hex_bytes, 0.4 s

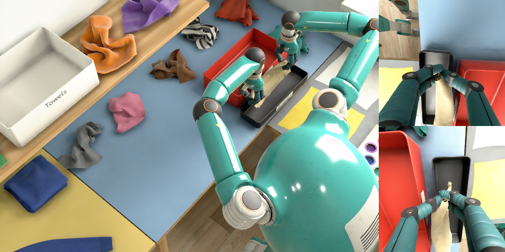R 327 1499 1337, 1 100 -2, 75 -2 -66, 0, tips 0 -6 144, 12 4 145, -12 8 146. L 180 1500 1160, 1 100 -1, -75 1 66, 0, tips 0 7 143, 12 -5 144, -12 -9 146. Base. Camera 1614, -3 82 57, 100 4 0

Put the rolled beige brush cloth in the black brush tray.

95B7F9826800800800FF480080080080080080080080080069C7FC837800800800FFF800800800800800800800800800800800800
